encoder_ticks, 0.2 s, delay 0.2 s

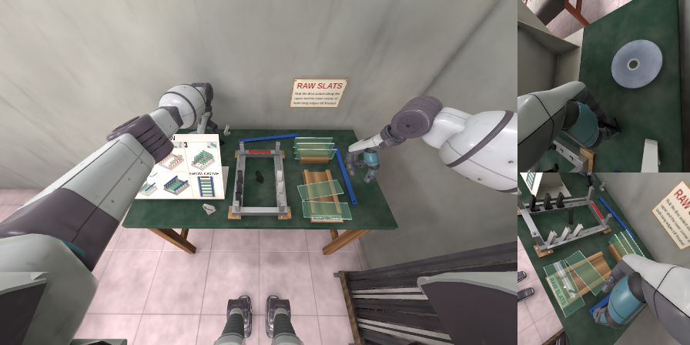R joints 54 75 -54 121 73 -77 15, 482 -373 205, -37 -20 -90, 80 42 -43, 24, tips 21 27 153, 23 88 155, 8 54 93. L joints 76 16 -66 29 70 -98 136, 830 232 51, 6 -52 -85, 65 -63 42, 0, tips 21 -43 152, 27 -69 155, 9 -55 80. Torso joints 558. Base. Head 0 54. Camera 115 0 728, 58 0 -81, 0 -100 0
2661,2905,1431,3424,2884,1177,2215,24,21,27,153,23,88,155,8,54,93,2915,2228,1297,2374,2849,931,3601,0,21,-43,152,27,-69,155,9,-55,80,558,0,0,2048,2049,2668

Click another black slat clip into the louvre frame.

2661,2905,1431,3423,2884,1177,2214,24,22,27,153,22,89,155,8,55,92,2916,2272,1276,2512,2829,879,3515,0,26,-62,146,28,-50,147,9,-56,79,558,0,0,2048,2049,2668
